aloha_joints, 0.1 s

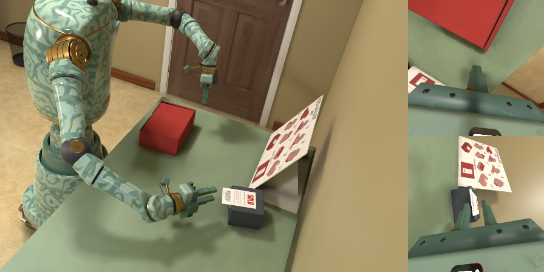R joints 36 54 -35 57 -26 55 141, 617 -431 853, 81 58 -7, 5 5 100, 27. L joints 91 29 -87 91 109 -86 87, 545 71 890, 9 -26 -96, 1 97 -26, 0. Torso joints 272. Base. Camera 538 -1449 1830, 2 81 -59, 98 9 15
[1.584, 0.503, -1.526, 1.591, 1.909, -1.504, 1.522, 0.00, 0.621, 0.935, -0.612, 0.994, -0.459, 0.953, 2.455, 0.25, 0.272, 0.000, 0.000, 0.000]

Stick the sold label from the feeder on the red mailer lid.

[1.584, 0.504, -1.525, 1.592, 1.909, -1.504, 1.522, 0.00, 0.704, 0.859, -0.654, 0.894, -0.499, 0.970, 2.446, 0.22, 0.272, 0.000, 0.000, 0.000]
